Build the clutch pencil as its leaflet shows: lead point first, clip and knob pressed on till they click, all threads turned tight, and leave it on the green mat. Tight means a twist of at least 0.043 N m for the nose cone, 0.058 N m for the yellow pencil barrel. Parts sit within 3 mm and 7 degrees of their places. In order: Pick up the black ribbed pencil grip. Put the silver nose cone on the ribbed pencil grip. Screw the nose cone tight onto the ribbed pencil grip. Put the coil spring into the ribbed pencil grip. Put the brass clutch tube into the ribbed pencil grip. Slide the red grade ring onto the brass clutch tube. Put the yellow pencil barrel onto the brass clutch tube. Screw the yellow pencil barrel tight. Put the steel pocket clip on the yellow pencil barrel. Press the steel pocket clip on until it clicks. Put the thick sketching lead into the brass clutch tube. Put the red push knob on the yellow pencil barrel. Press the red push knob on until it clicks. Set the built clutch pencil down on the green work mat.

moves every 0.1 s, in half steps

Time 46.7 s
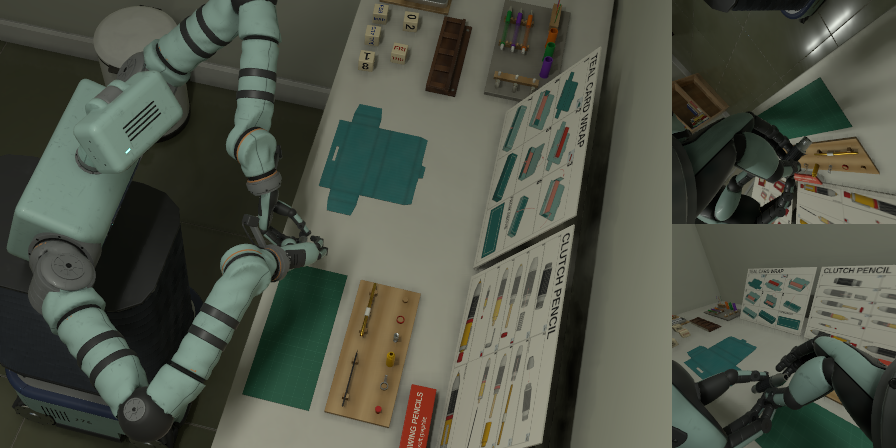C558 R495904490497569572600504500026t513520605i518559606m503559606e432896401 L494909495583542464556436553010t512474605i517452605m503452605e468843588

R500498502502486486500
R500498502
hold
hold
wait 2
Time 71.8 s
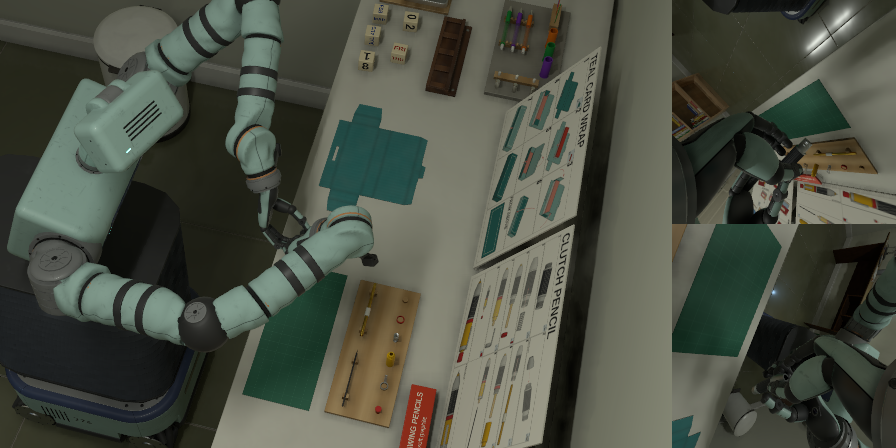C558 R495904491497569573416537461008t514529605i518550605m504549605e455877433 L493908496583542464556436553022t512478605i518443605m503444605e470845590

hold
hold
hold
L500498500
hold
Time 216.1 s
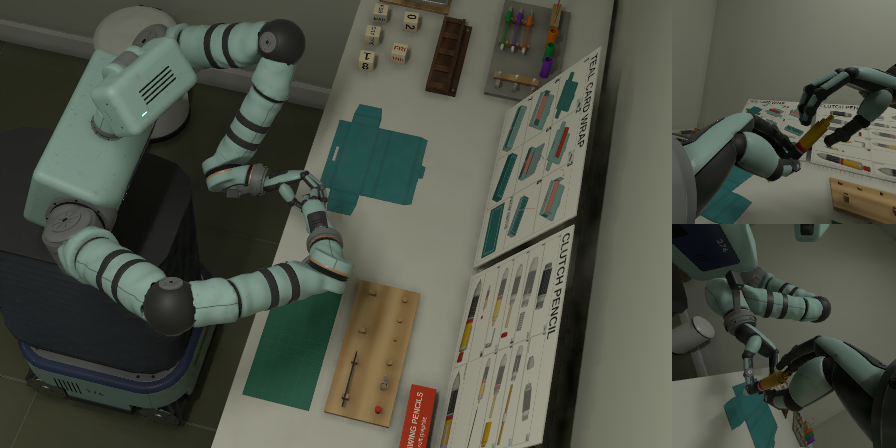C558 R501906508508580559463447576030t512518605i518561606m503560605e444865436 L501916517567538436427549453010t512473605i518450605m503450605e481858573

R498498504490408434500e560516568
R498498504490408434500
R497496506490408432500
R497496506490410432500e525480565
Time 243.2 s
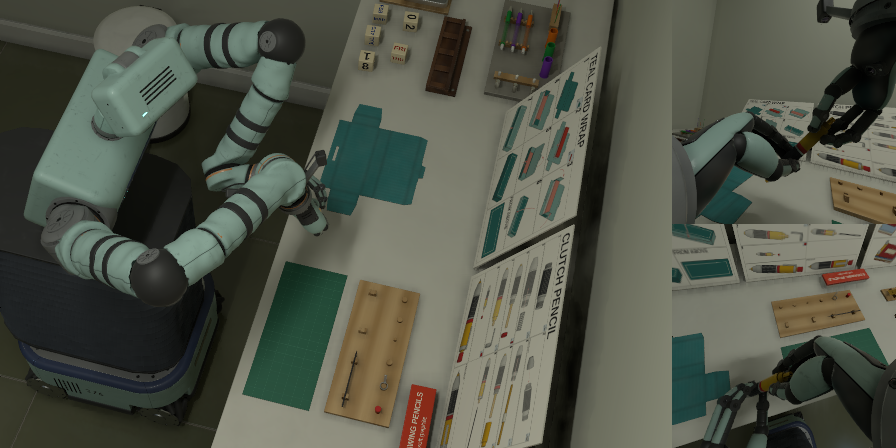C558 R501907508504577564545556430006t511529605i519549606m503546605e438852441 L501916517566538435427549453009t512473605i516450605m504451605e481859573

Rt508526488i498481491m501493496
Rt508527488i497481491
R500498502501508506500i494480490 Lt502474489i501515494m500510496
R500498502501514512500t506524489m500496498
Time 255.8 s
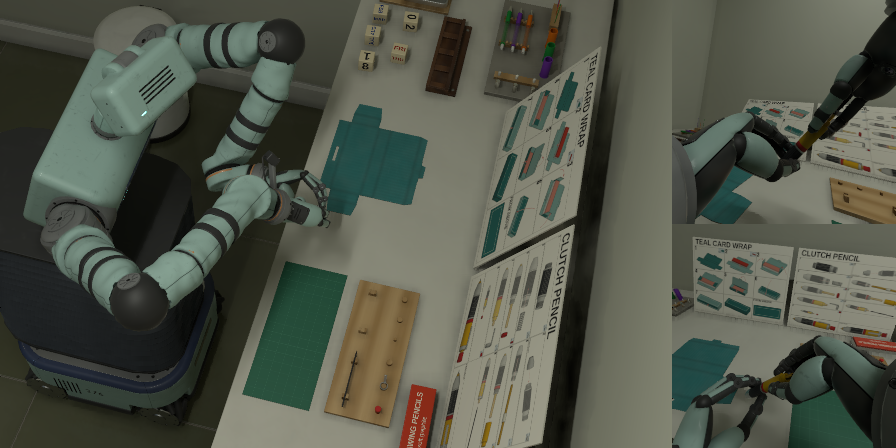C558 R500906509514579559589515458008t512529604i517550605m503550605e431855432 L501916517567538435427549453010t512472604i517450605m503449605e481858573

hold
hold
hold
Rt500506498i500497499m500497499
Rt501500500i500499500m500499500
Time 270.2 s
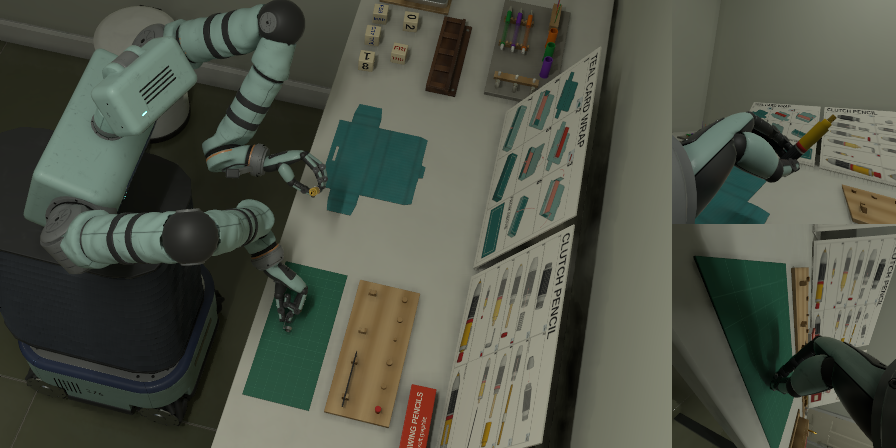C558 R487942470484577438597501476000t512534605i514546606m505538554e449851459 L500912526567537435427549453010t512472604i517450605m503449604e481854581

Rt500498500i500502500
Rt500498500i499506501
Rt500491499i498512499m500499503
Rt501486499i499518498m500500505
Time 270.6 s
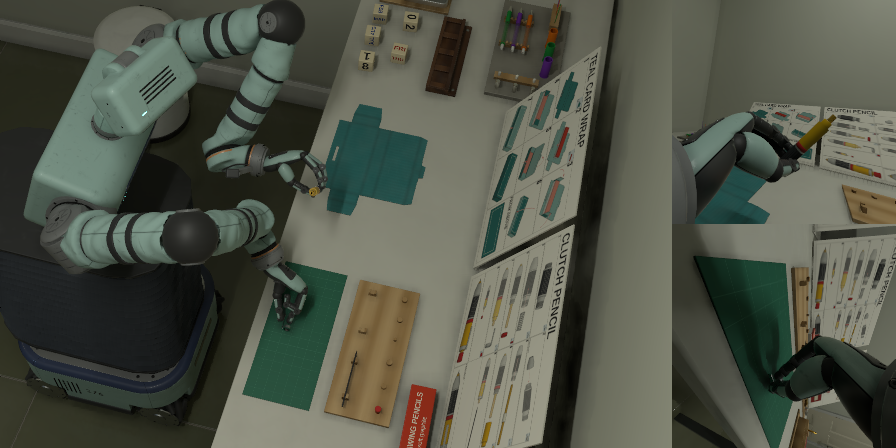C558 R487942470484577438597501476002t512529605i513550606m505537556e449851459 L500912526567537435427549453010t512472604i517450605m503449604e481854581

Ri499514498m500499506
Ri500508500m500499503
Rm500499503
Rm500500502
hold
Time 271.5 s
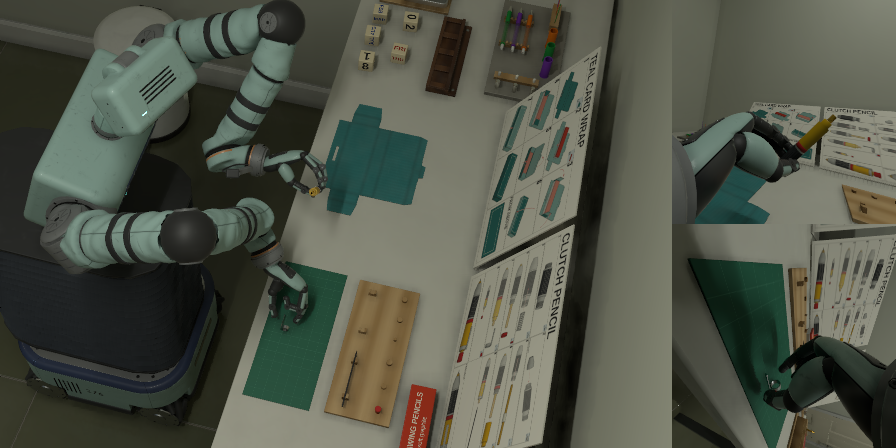C558 R487940470484577438597501476018t513518604i513561606m505536562e448850459 L501912526567537435427549453010t512472604i517450605m503449604e481854581

R497468492519500494500
R496470485535500490500
R493480477552500486500
R491490471562500485500
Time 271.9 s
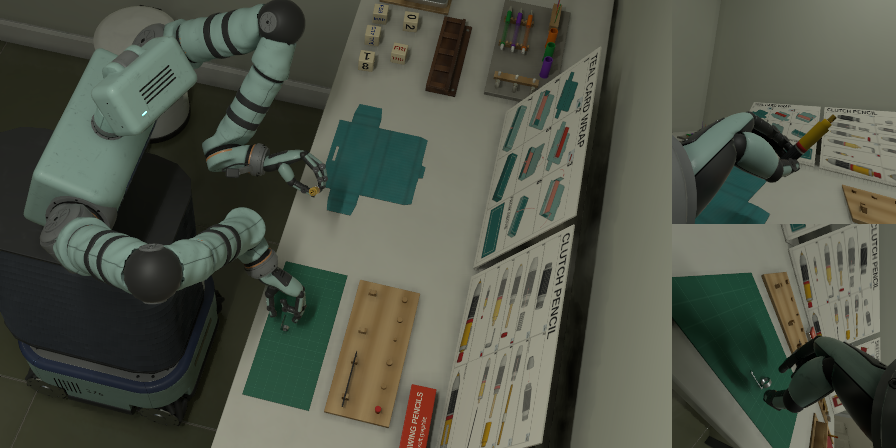C558 R486936467491593465597501476018t513518604i513561606m505536562e436849441 L500912526566537435427549453010t512472604i517450605m503449604e481854581

R492494469564500483500
R494494469564500483500
R493494471564500483500
R491496473564500483500
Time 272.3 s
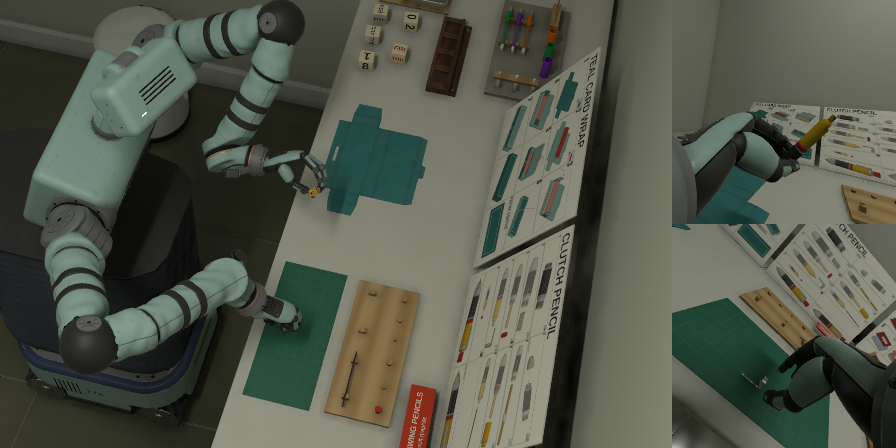C558 R486936462503599514597501476018t513518604i513561606m505536562e412863417 L500912526566538435427549453010t512472604i517450605m503449604e481854581

R491498475564500483500
R495496477554500486500
R498496484535500490500 L498498504
R499498494521500494500
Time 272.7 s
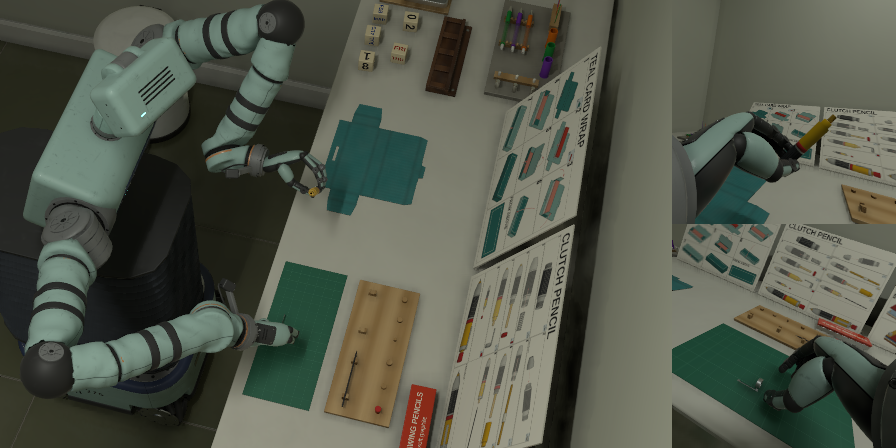C558 R485935459511589545597500477018t513518604i513561606m505536562e396873410 L500912526567538435427549453010t512472604i517450605m503449604e481854581

R498498500
hold
hold
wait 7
R500496504 Lt504478491m500507497
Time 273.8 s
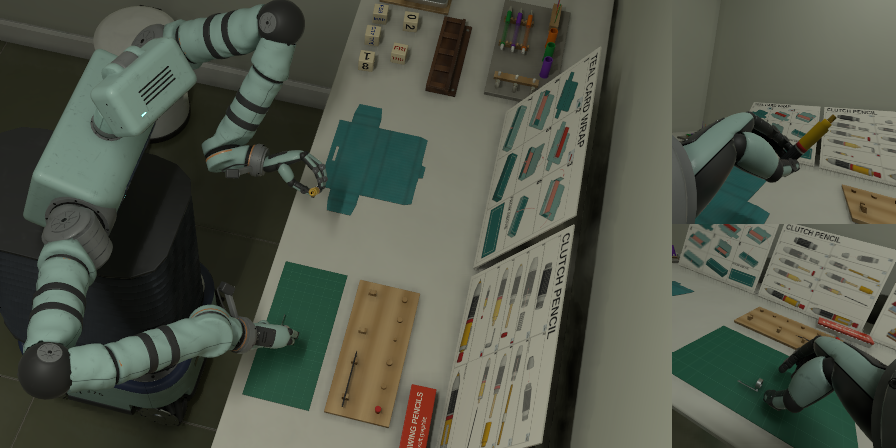C558 R485935458511587548597500477018t513518604i513561606m505536562e395874410 L500912526567538435427549453010t512472604i517450605m503449604e481854581

hold
hold
hold
R499500508500500498500
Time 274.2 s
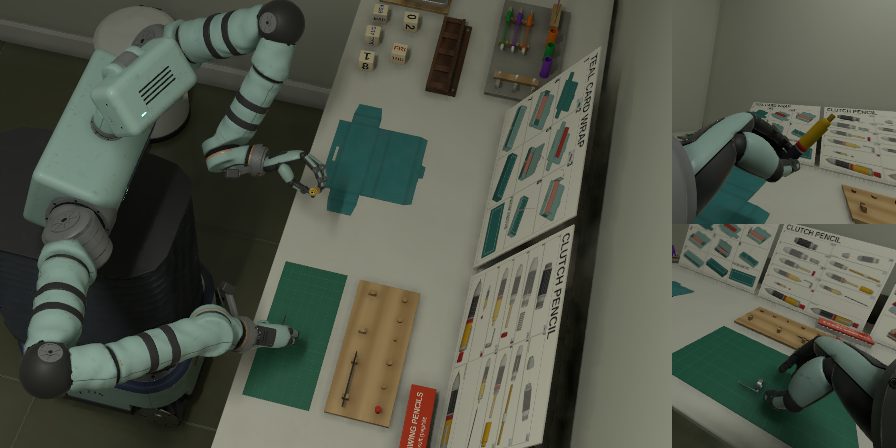C558 R485935459511587548597500477018t513518604i513561606m505536562e395874410 L500912526567538435427549453010t512472604i517450605m503450604e481854581

R501506512
R504512521
R507516525502498500500
R506518521
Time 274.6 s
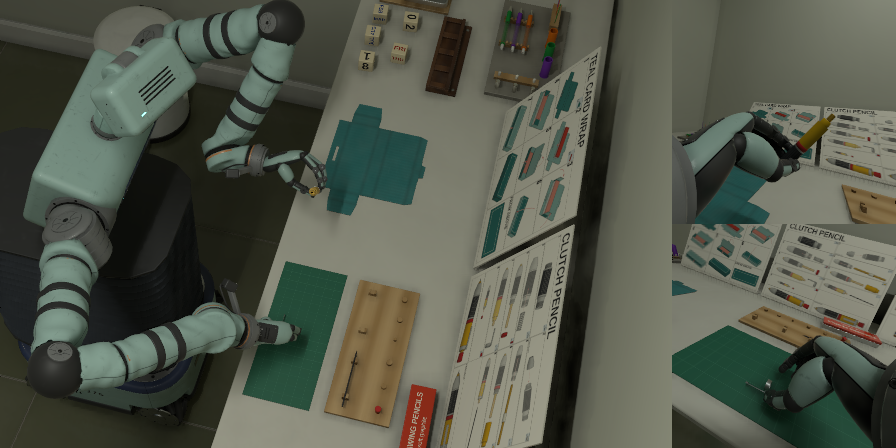C558 R486938462511586549597500477018t513518604i513561606m505536562e399873410 L500912526567538435427549453010t512472604i517450605m503450604e481854581

R502518514
R499514510
R499508506
R500502504
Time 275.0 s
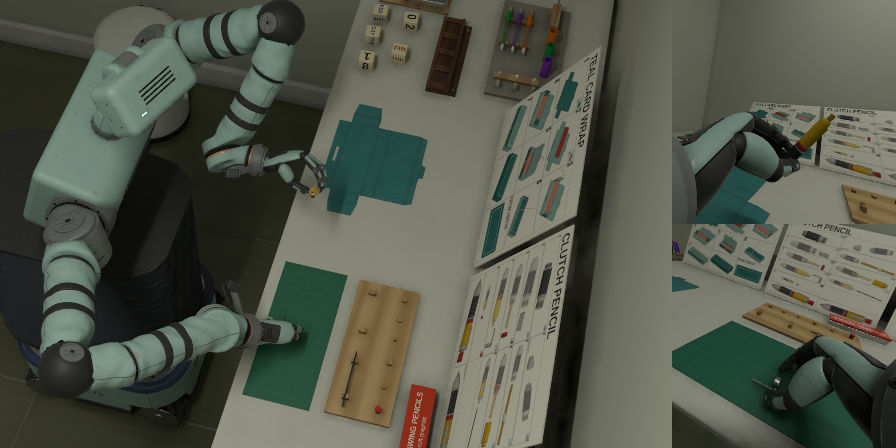C558 R487942464511586549597500478018t513518604i513561606m505536562e402874411 L500912526567538435427549453010t512472604i517450605m503450604e481854581

hold
hold
Rt500502501i500496500
Rt500504501i500494500
Rt500504500i500494500
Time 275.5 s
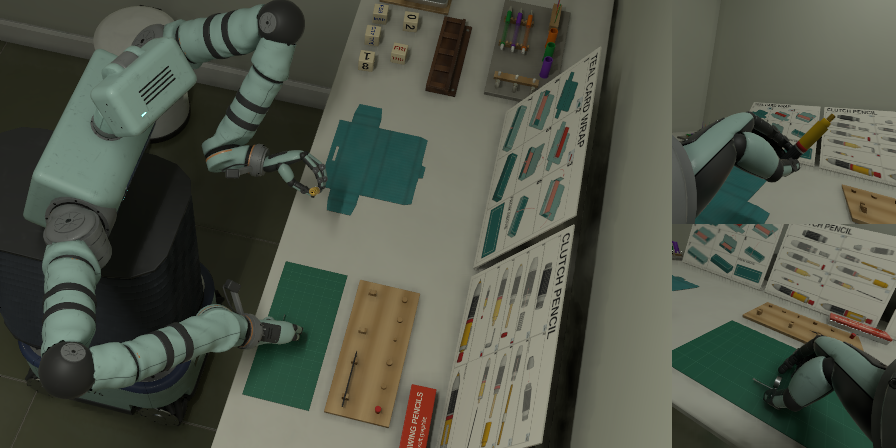C558 R487942464511586549597500477016t513519605i513558606m505536562e403874411 L500912526567538435427549453010t512472604i517450605m503450604e481854581

Rt500506500i500494500
Rt499506500i500494500
Ri500494500
Rt500505500i501493500
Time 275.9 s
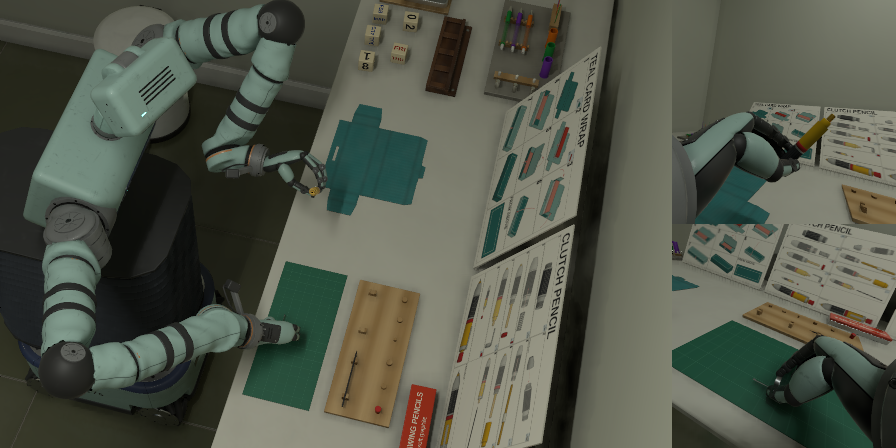C558 R487942464511586549597500477006t513525605i513551606m505536562e403874411 L500912526567538435427549453010t512472604i517450605m503450604e481854581

Rt500502499i500497499
Rt501506498i501494498m500500499
Rt501509497i502491496m500500497
Lt502478491m501507497
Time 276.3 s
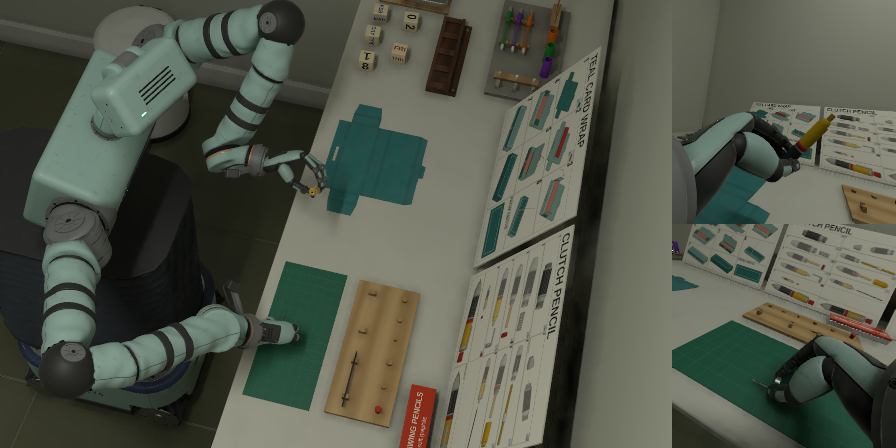C558 R487942464511586549597500477005t513526605i513549606m505537561e403874411 L500912526567538435427549453010t512472604i517450605m503450604e481854581

Rt501510497m500500497
Rt501509498m500500497
hold
hold
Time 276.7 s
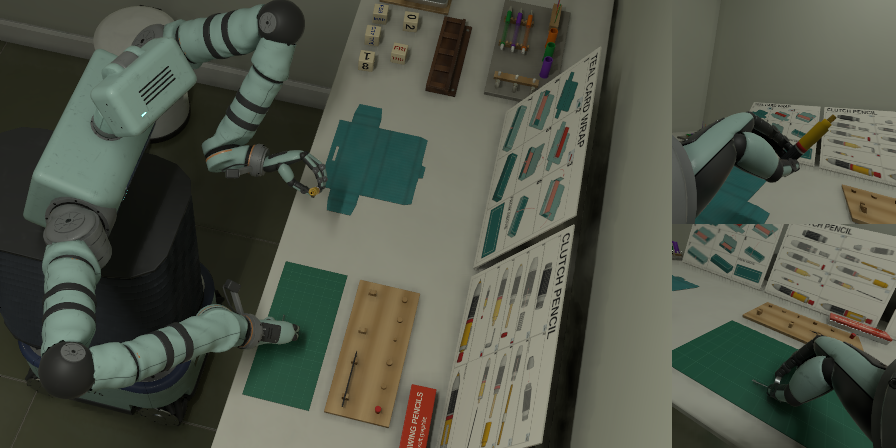C558 R487942464511586549597500477004t513526605i514549605m505537557e403874411 L500912526567538435427549453010t512472604i517450605m503449604e481854581

R498490502m500500497 L497500494
R498480502 L498504486
R500464504498500500500 L497510473
R503450510494502503500m500501498 L498514464
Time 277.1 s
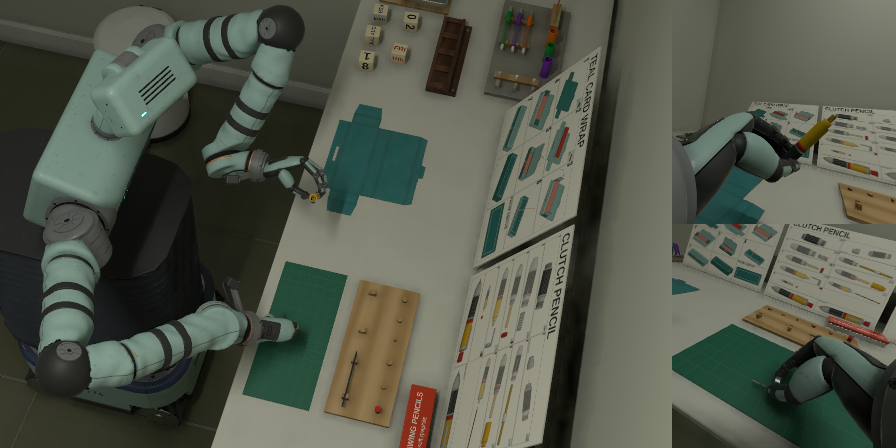C558 R487939464511587549597500477004t513526605i514549605m505537555e401873411 L501914522567538436427549453010t512472604i517450605m503449604e481856577

R509438527482506516500 L498512470e507522477
R517428544468508528500 L498506482e507520489
R521422557460510535500
R523420563457510537500 L498498502
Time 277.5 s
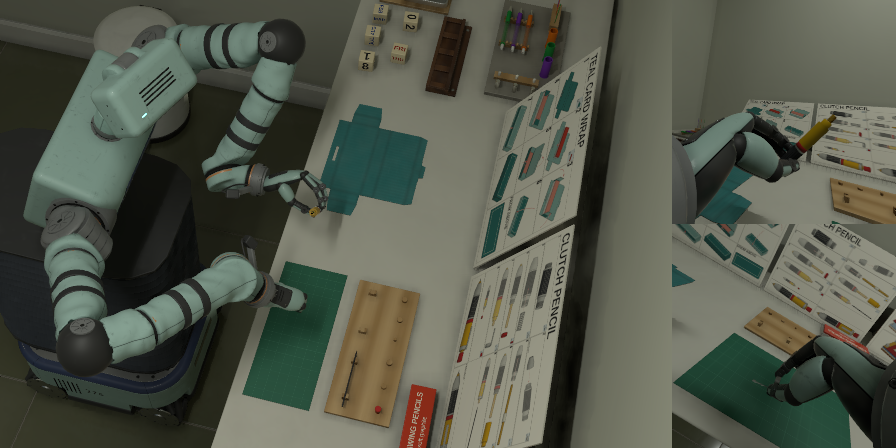C558 R490925471497595530595512471005t513526605i514549605m505538553e414861418 L501916517567538436427549453010t512472604i517450605m503449604e482859573

R523418565455510539500e601400615
R521418565455512539500e593410634
R523420565455512539500e586436639
R523424565455510539500e577456648
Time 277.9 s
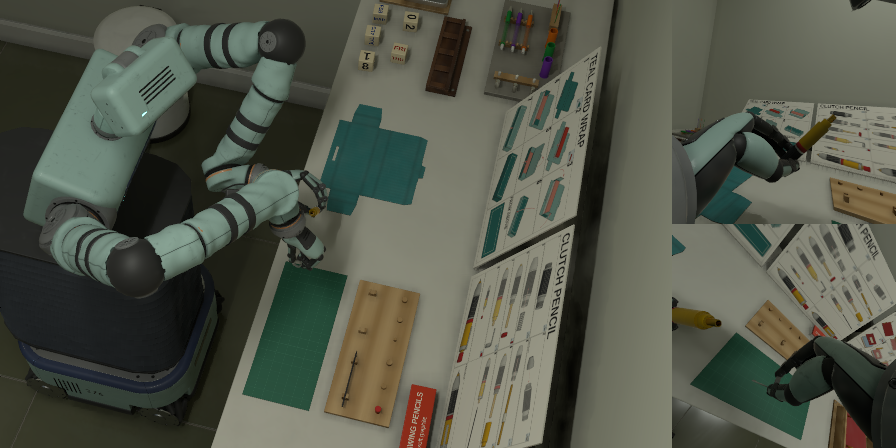C558 R494910482473596503587525458005t513526605i514549605m505538553e433843445 L501916517567538436427549453010t512472604i517450605m503449604e482859573

R521432565462510532500
R519444563471508523500t502509498i500492498m500500499
R514462556484504512500e536506585
R509482547e529516546
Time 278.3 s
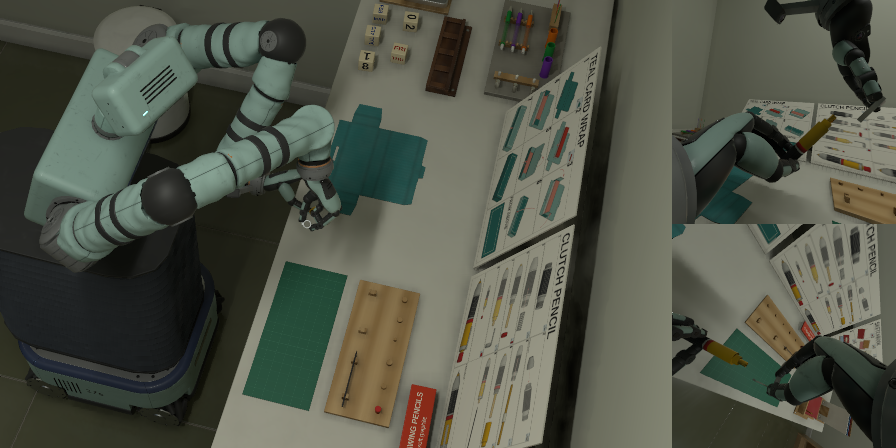C558 R498896497452586482577532445005t513527605i513550606m505538553e442839471 L501916517567537435427549453010t512472604i517450605m503449604e482859573

R507500529
R502508514
hold
R498500502
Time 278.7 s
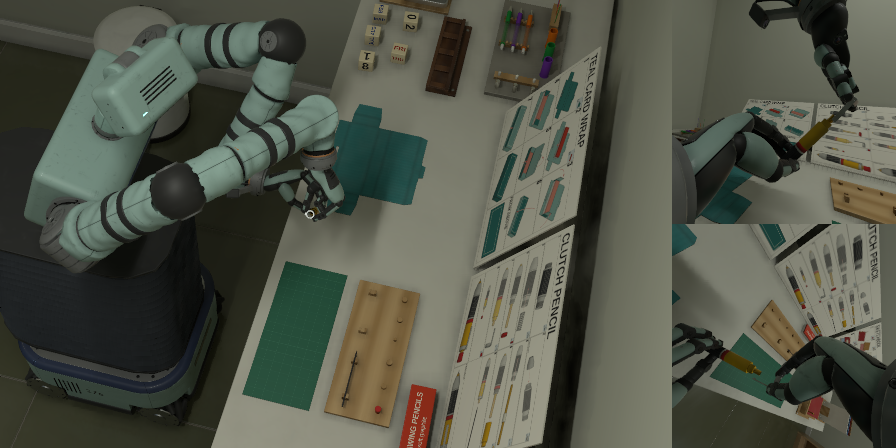C558 R499897501452586482577532445005t514527605i513550606m506538552e444840474 L501916517567538435427549453010t512472604i517450605m503449604e482859573

hold
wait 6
R496498500 L496498500
Rt500509497i502491497
hold
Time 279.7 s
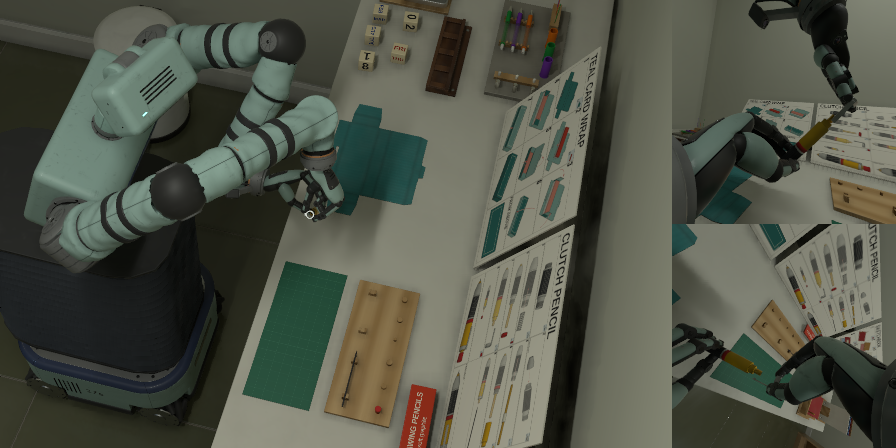C558 R499897501452586482577532445004t514527605i513550606m506538552e444840474 L501916517567537435427549453010t512472604i517450605m503449604e482859573

hold
R494496501502500498500
R492498503506502497500
R493504505506502497500
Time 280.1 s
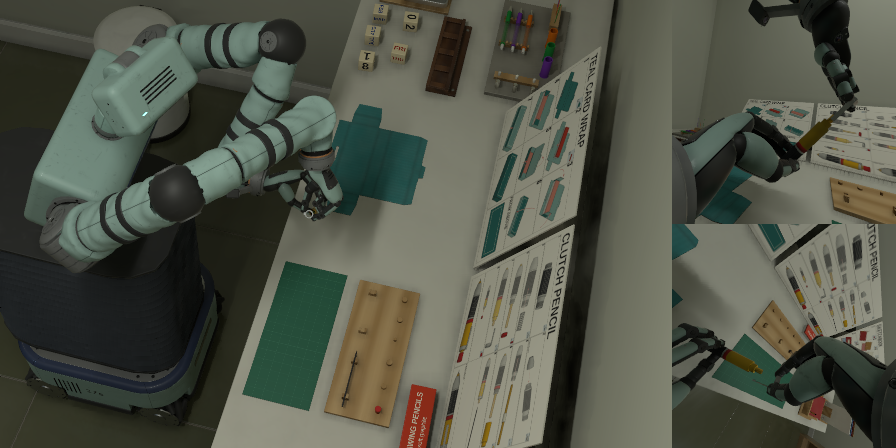C558 R498897501453587484578532445004t513527605i514550606m506538552e444840473 L501916517567537435427549453010t512472604i517450605m503449604e482859573

R497512510
R501510510
R501504508
L496496502
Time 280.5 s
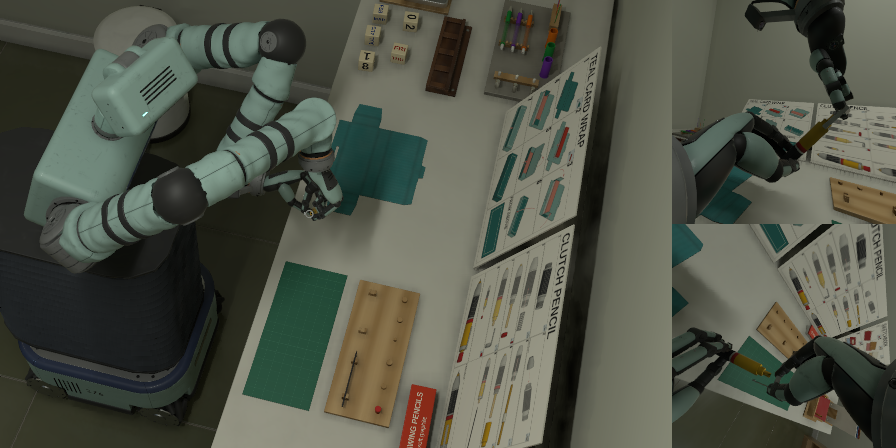C558 R499899503453587485577532446004t513527605i514550606m506538552e445841473 L501916517567538435427549453010t512472604i517450605m503449604e482859573

R496500502
hold
hold
hold
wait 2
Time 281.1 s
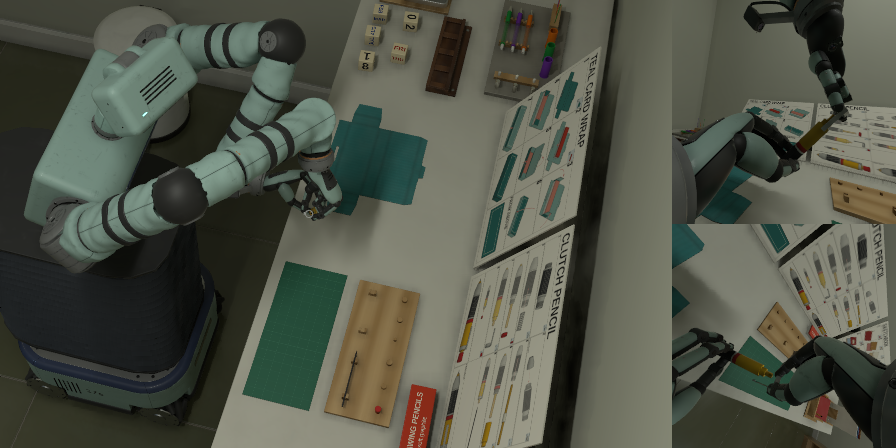C558 R498900503453587485577532446004t513527605i514550606m506538552e445841473 L501916517567538435427549453010t512472604i517450605m503449604e482859573

R500498502498502498500
R502500504496502496500
R503504508496504496500
R503506508496504498500
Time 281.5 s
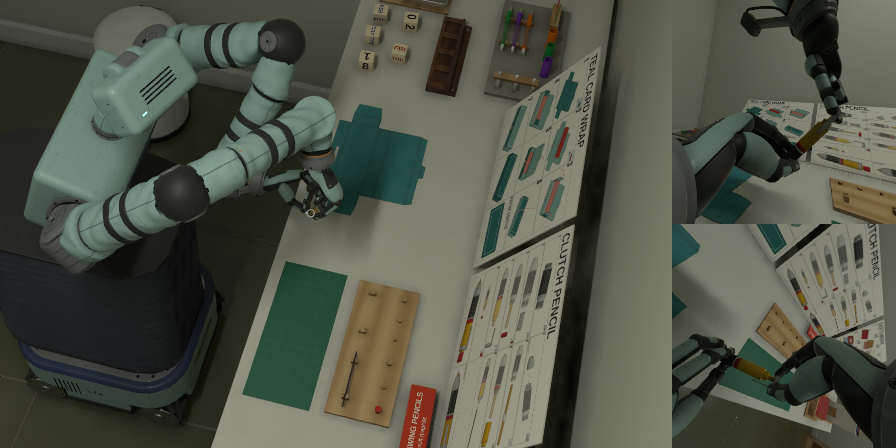C558 R499900504455588484577529444004t513527605i514550606m506538552e445842474 L501916517567537435427549453010t512472604i517450605m503449604e482859573

R501504506
R499504506
hold
hold
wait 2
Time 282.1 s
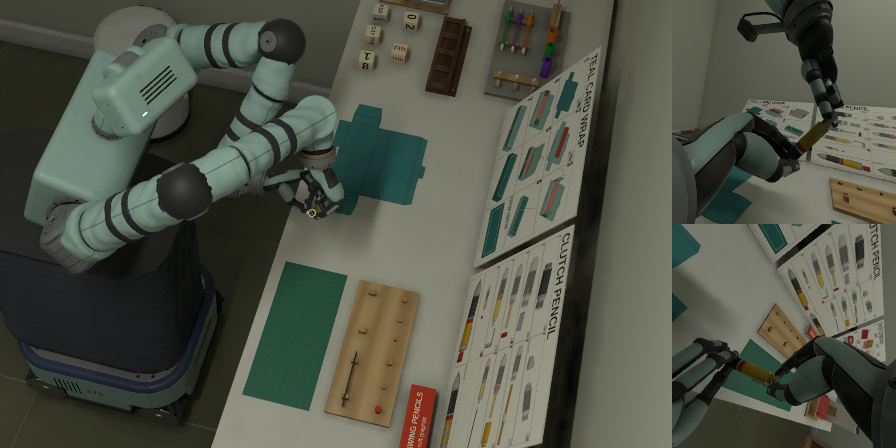C558 R500902505455588484577529443004t513527605i514550606m506538552e446842476 L501916517567537435427549453010t512472604i517450605m503449604e482859573

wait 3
R498498502
R498502504498502498500
R497504506
R497504506
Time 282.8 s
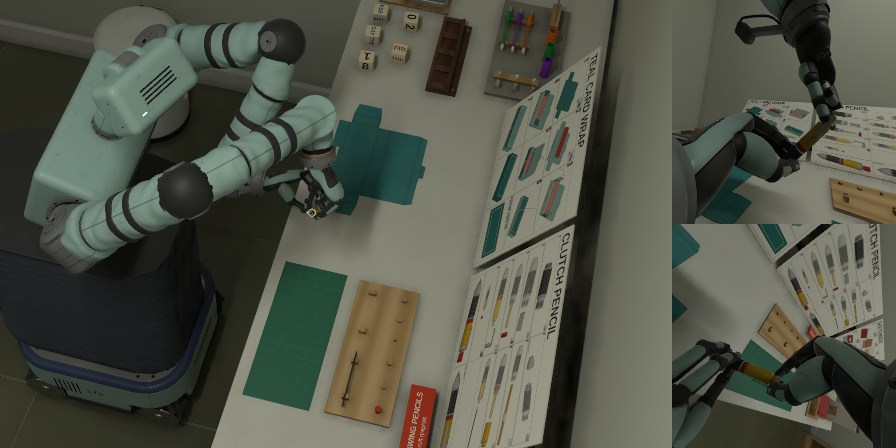C558 R500903506456588484577528442004t513527605i514550606m506538552e447843476 L501916517567537435427549453010t512472604i517450605m503449604e482859573

R498502504500500498500
R498502504
hold
hold
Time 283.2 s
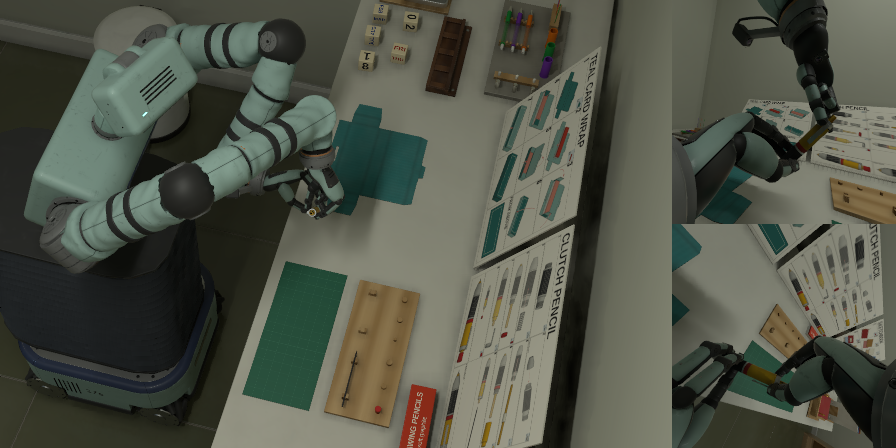C558 R500904507456589484577527442004t513527604i514550606m506538552e447843477 L501916517567538435427549453010t511472604i517450605m503449604e482859573

Rt502506499i500493498m500500501
Rt502504499i500495498m500500502
Rm500499503
Rm500499503 Lt504478491
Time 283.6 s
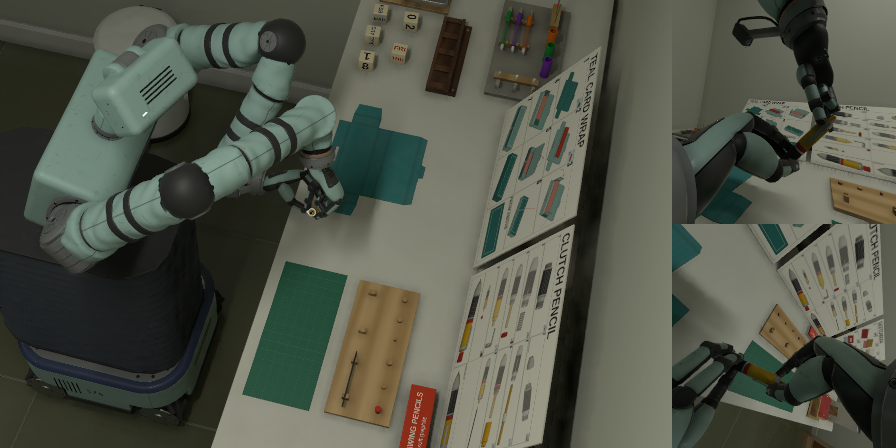C558 R500904507456589484577527442005t514526605i513550605m506537555e447843477 L501916517567537435427549453010t511472604i517450605m503449604e482859573

hold
hold
Rt500503499i500498499
Rt500500501i500500501m500500499
Rt500499500i500501500
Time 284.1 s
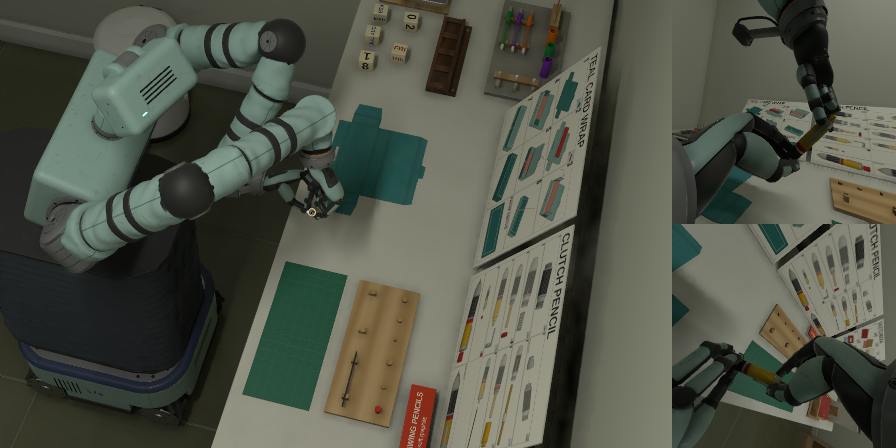C558 R500904507456589484577527442006t513526605i513550606m506537556e447843477 L501916517567537435427549453010t512472604i517450605m503449604e482859573

Rt500498500i500501500
Rt500498499i500502499
Rt501497500i500503500
Rt500494500i500508500m500500502
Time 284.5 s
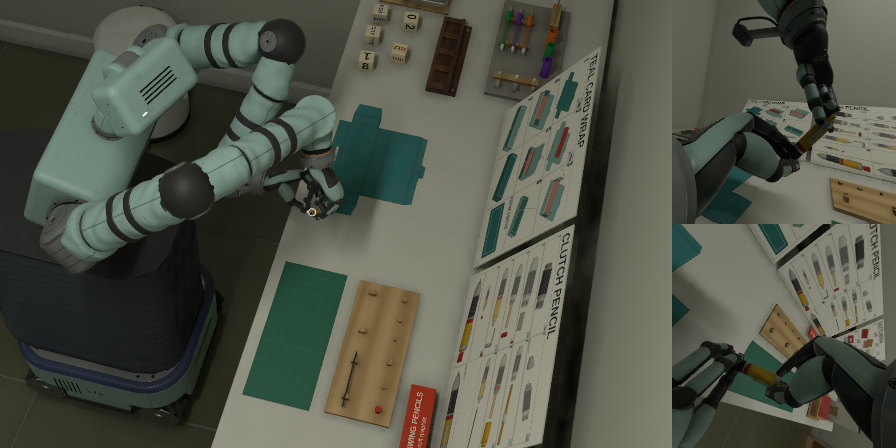C558 R500904507456589484577527442009t513523605i513552605m506537555e447843477 L501916517567537435427549453010t512472604i517450605m503449604e482859573

Rt500496500m500499503
Rm500500506
hold
Rt499500500m500501504
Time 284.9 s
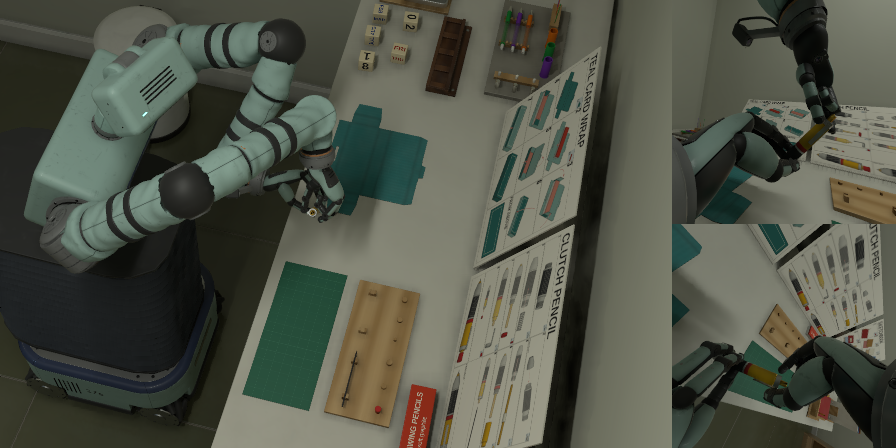C558 R500904507456588484577527442016t513519605i513559605m506536559e447843477 L501916517567537435427549453010t512472604i517450605m503449604e482859573

hold
R498494498
R497488494
R494478485
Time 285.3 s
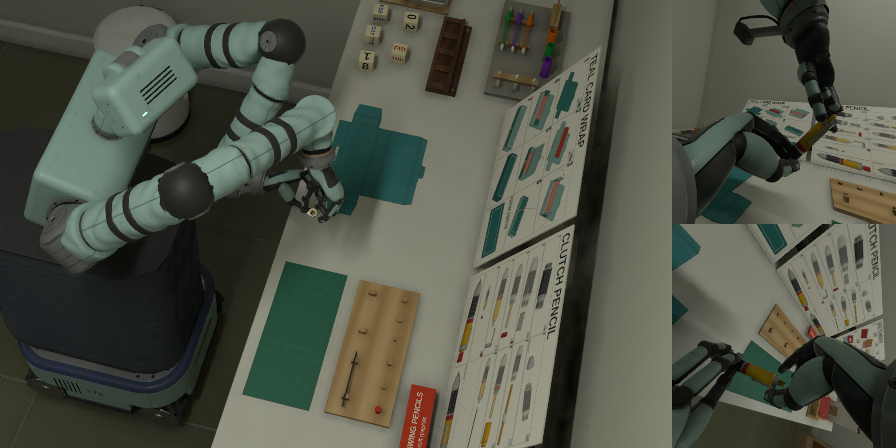C558 R500903506456589484577527442016t512519605i513559605m506537562e447842476 L501916517567537435427549453010t512472604i517450605m503449604e482859573

R491468475
R488466464
R487472458
R488480462
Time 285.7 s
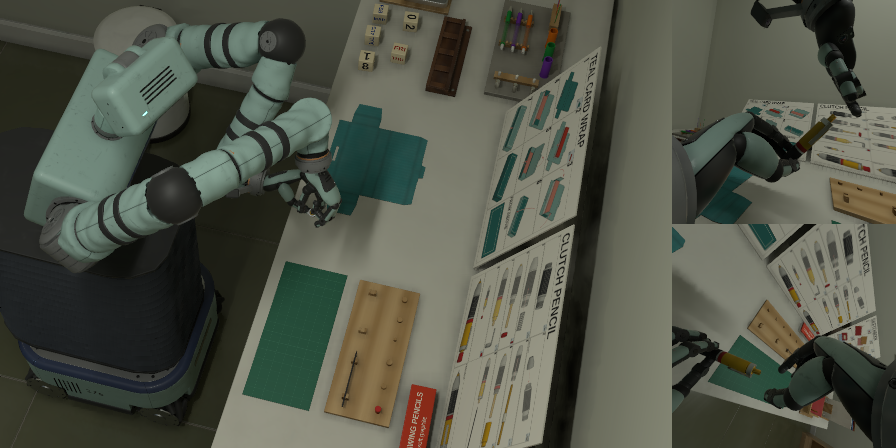C558 R498897499457589484577527442016t512519605i513559605m506537562e442839471 L501916517567537435427549453010t512472604i517450605m503449604e482859573

R491488473
R494492485498502500500
hold
hold
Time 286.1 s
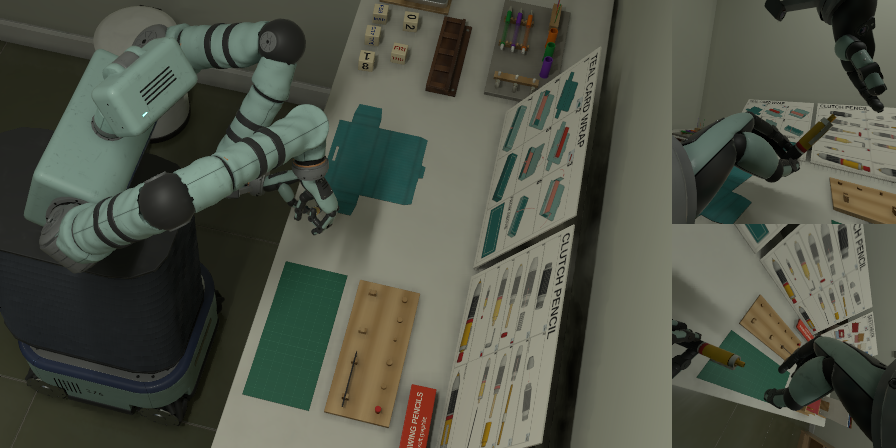C558 R497895495457589484576527441016t512519605i513559605m506537562e440838468 L501916517567538435427549453010t512472604i517450605m503449604e482859573

hold
hold
Rt500499500i500501500m500500501
Rt500493501i500509501m499500510
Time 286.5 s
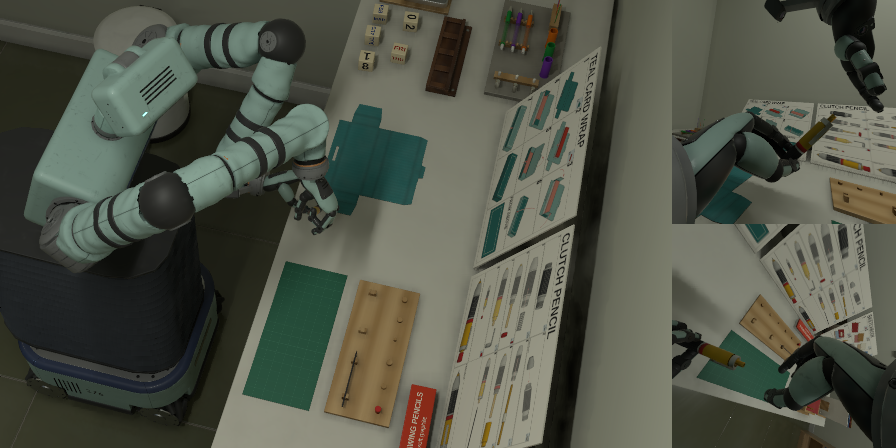C558 R497895495457589484576527441016t512519605i513560605m506537562e440838468 L501916517567538435427549453010t512472604i517450605m503449604e482859573

Rt500483501i502519501m498509527
Rt500475500i503523500m497533540
Rt500476498i504518499m498550533
Ri503512497m500539517
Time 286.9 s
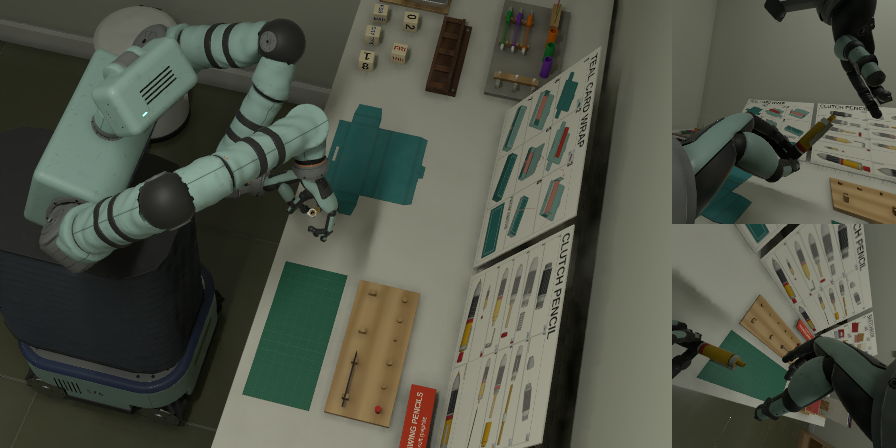C558 R497895495456589483576527441064t512497605i516583606m503563603e440838468 L501916517567538435427549453010t512472604i517450605m503449604e482859573

Ri502506498m501524502
Rm501511499
hold
hold
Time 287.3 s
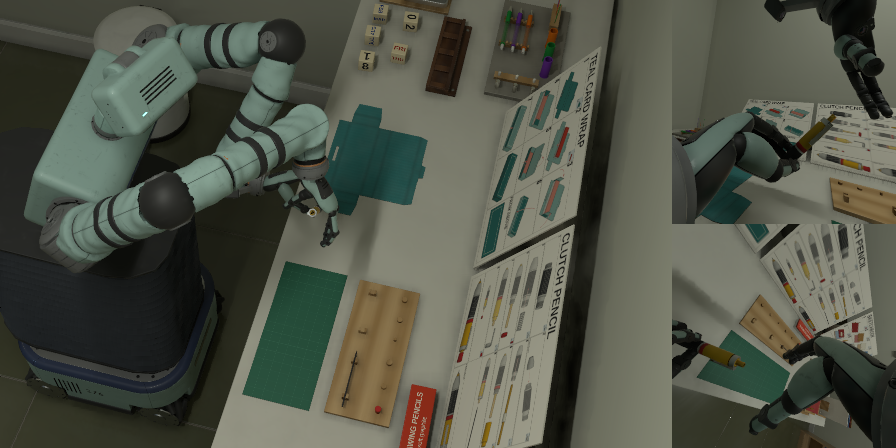C558 R497895495456589483576527441081t512489603i517586605m504588605e440838468 L501916517567538435427549453010t512472604i517450605m503449604e482859573

hold
hold
hold
Rt500510501i500497500m500495500 L495502495496498502500
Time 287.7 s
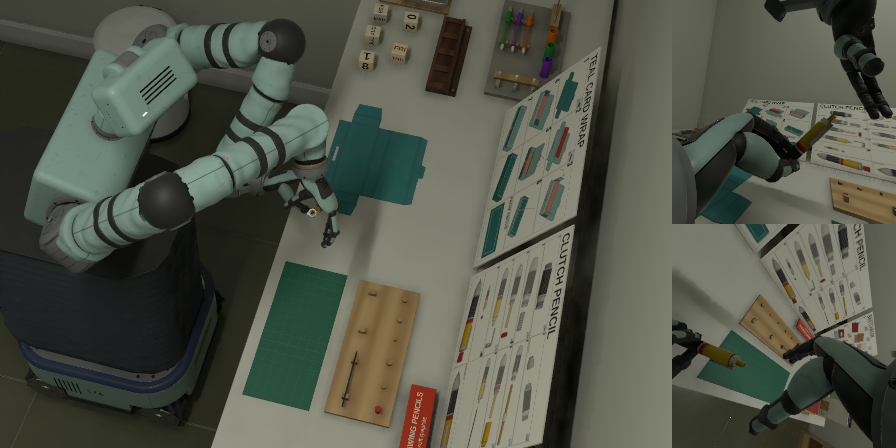C558 R497895495456589483576527441081t512489603i517586605m504589605e440838468 L501916517567538435427549453010t512472604i517450605m503449604e482859573

Rt500515501i500491500m500489500 L495506487492496503500
Rt500515501i500491500m500488500 L495514477485492506500
R498498500t500512500m500488500 L494520467479488508500e486520446
R500502496503506494500t500513500i500493499m500488500 L493522461475486509500e475512437
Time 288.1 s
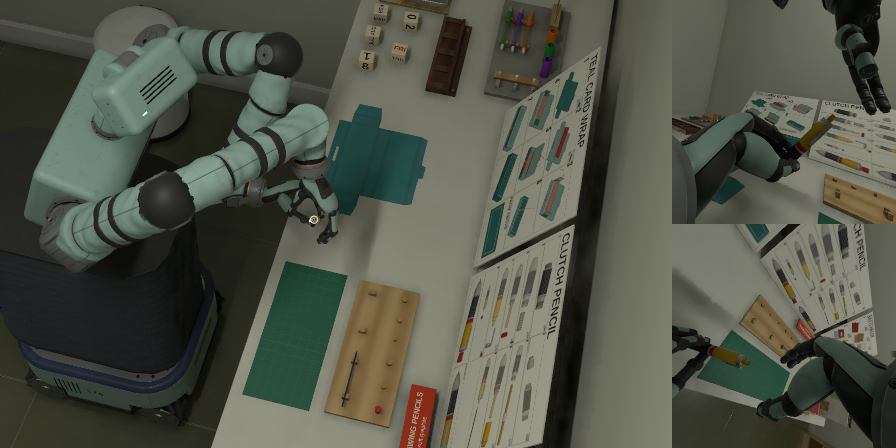C558 R497896495456588483576527441059t512505604i517576606m504577605e441838468 L500920512569533436428540443010t512472604i517450605m503449604e480861565

R503504492505516491500t500513500i500491499m500488500 L491524461473486511500e480520445
R505508489506524487500t500513500i500490500m500488500 L491526461473488511500e491536457
R508512487508528483500t500511500i500488500m500488500e505506493 L493526461471488511500e504548470
R508514487508530481500t500510500i500488500m500488500e507516473 L493526461471488511500e513560479
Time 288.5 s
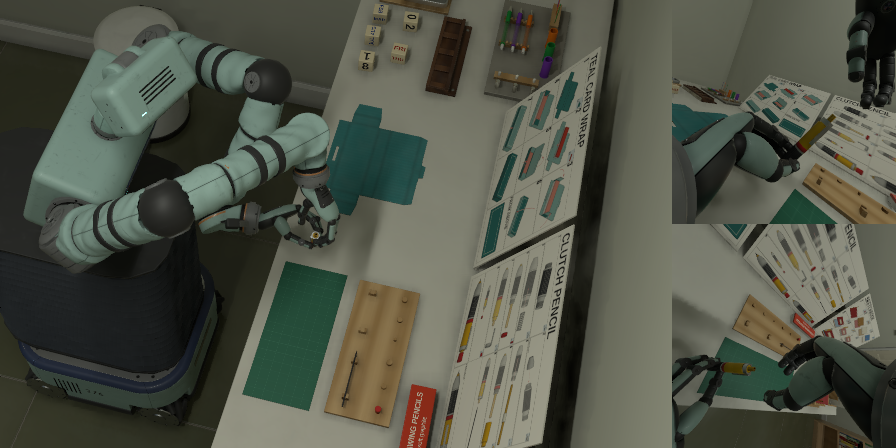C558 R499898493462592493570523432035t512518605i517566605m504564605e440839465 L500925504573526436431523431010t512472604i517450605m503449604e476868553

R508512487508530481500t500510500i500488500m500488500e510522467 L493524461473490511500e516564486
R508514487508530481500t500506500i500488500m500490500 L492522465477492509500e515562492
R508516487508530481500t501503499i500497499m500498499 L493522475481494508500e516560498
R507518491506528483500t500501500i500498500m500498500 L495516487488498503500e512544501
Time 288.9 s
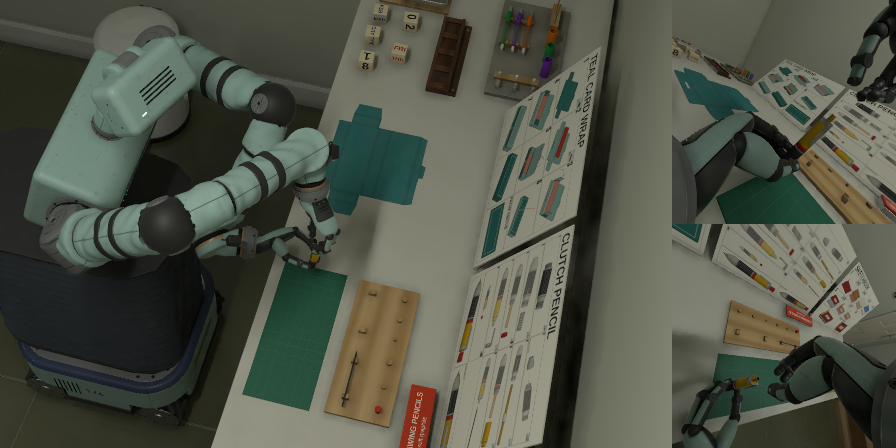C558 R502902490478597508553519417010t512528604i517551605m504550605e441842459 L499931495576519438437502422010t512472604i517450605m503449604e478880550

R505524493506526485500i500498500 L496514498494500501500
R500528498505516489500t500504499i500495499m500497500 L498512502
R496530502503508494500t500501500i500498500 L498508502
R495524505t500502499i500498499 L498502502
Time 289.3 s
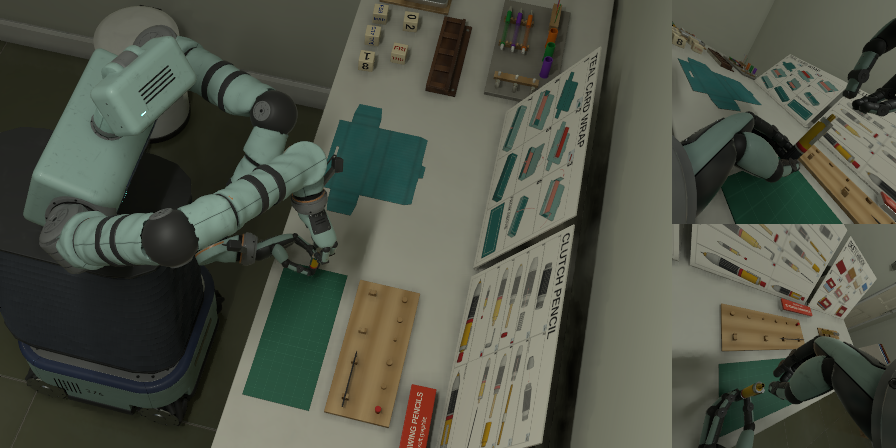C558 R503909489488598514543518412006t513530604i517548605m504549605e442845455 L499934494577517438437500422010t512472604i517450605m503449604e478883549

R495516505t501505499i500497499m500499499 L498500504
R498508504t501500500i501500500m499500500
Rt500503500i500498500m500499500
Rt500504498i500497499m500498499
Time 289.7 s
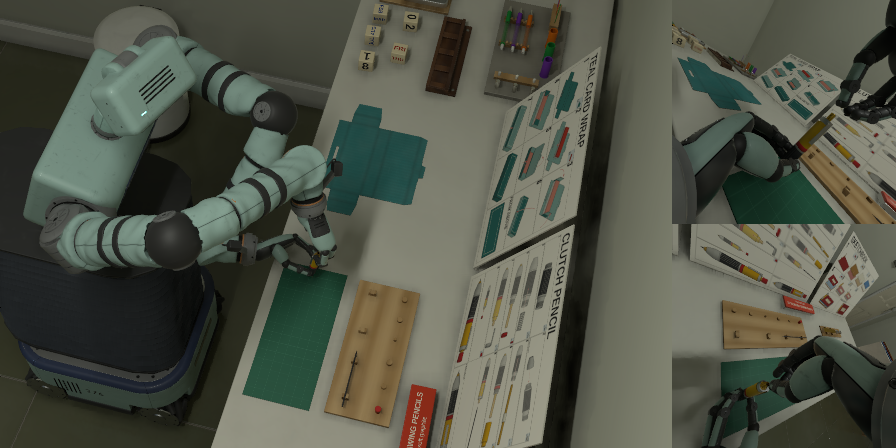C558 R502912489488598514543518412004t513532604i518548605m503548605e443846455 L499935494576517438437500422010t512472604i517450605m503449604e478884549

Rt500505498
Rt500497501i500502501m500501501
hold
hold
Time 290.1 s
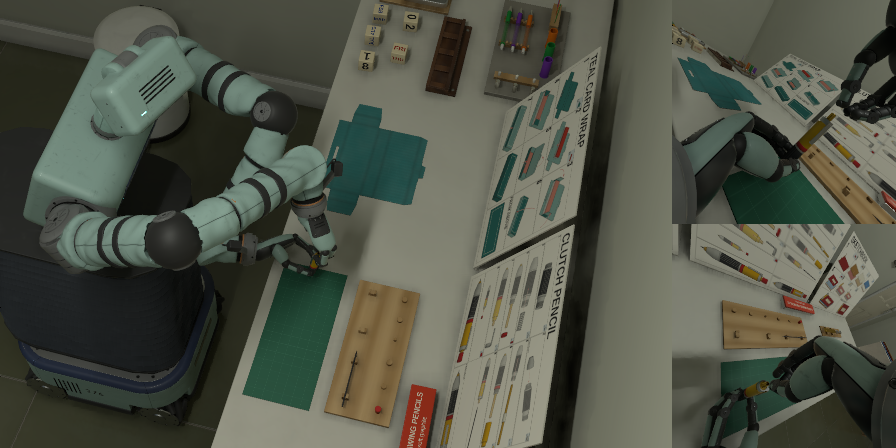C558 R502912489487598514543518412005t513531604i518548605m504548605e443846455 L499935494576518438437500422010t512472604i517450605m503449604e478884550

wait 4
R498496504 Lt502478491
hold
hold
hold
